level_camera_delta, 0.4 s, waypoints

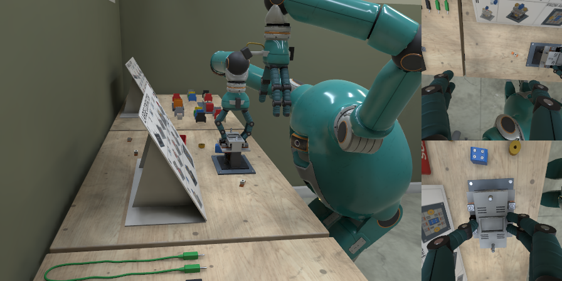R 86 336 1062, 0 100 0, 99 0 14, 47, tips 0 -32 145, 12 32 146, -12 32 146. L 151 169 798, 0 100 0, -14 0 99, 126, tips 0 75 145, 12 -74 147, -12 -74 147. Base. Camera 443, 1 32 95, 100 -3 0

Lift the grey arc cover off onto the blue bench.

R500488500500499500485t500513497i500489498m500489498 L500500500500500500500 B500500500
